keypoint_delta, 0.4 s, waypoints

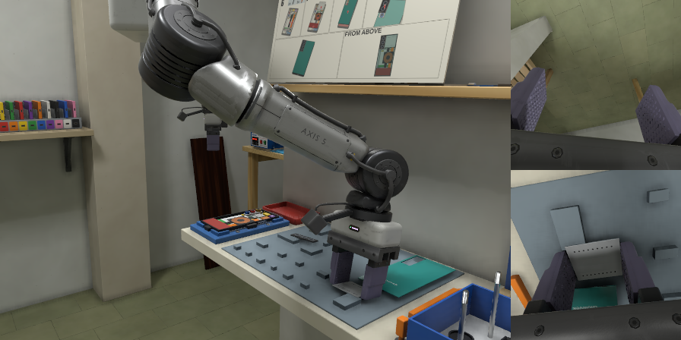R 157 298 587, -14 98 -11, -62 0 78, 49. L -138 199 1356, 0 100 0, -11 0 99, 94. Base. Camera 314, 0 21 98, 100 -1 0

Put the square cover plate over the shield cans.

R499484503496499504502499497 L500500500 B500500500
